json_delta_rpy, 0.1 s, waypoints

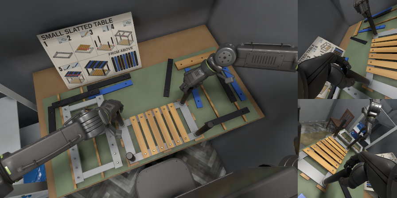R 442 -180 200, 0 -2 -100, 1 100 -2, 27, tips 13 19 104, 20 58 105, 5 58 105, -9 35 49, -18 35 44. L 440 140 199, -2 1 -100, -78 63 2, 27, tips 12 -20 105, 20 -59 106, 5 -59 106, -8 -34 55, -18 -33 48. Base. Camera 211 103 847, 35 -15 -92, -35 -94 2

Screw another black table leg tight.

{"right": {"position": {"x": -1.7, "y": 1.8, "z": 0.5}, "rotation": {"roll": 0.6, "pitch": 0.4, "yaw": 34.0}, "thumb": {"thumb_x": 1.1, "thumb_y": -0.6, "thumb_z": 0.0}, "index": {"index_x": 0.0, "index_y": 0.5, "index_z": -0.1}, "middle": {"middle_x": 0.0, "middle_y": 0.4, "middle_z": -0.1}, "ring": {"ring_x": 0.0, "ring_y": 0.1, "ring_z": 2.5}, "little": {"little_x": 0.5, "little_y": -1.0, "little_z": 2.0}}, "left": {"position": {"x": 4.1, "y": 1.7, "z": 1.4}, "rotation": {"roll": -0.5, "pitch": -0.8, "yaw": 34.2}, "thumb": {"thumb_x": 0.1, "thumb_y": 0.8, "thumb_z": 0.0}, "index": {"index_x": 0.0, "index_y": 0.5, "index_z": 0.0}, "middle": {"middle_x": 0.0, "middle_y": 0.8, "middle_z": -0.2}, "ring": {"ring_x": 0.0, "ring_y": 0.0, "ring_z": 0.9}, "little": {"little_x": 0.2, "little_y": 0.0, "little_z": 1.2}}, "base": {"forward": -0.1, "left": -0.1, "turn_left": 0.0}}
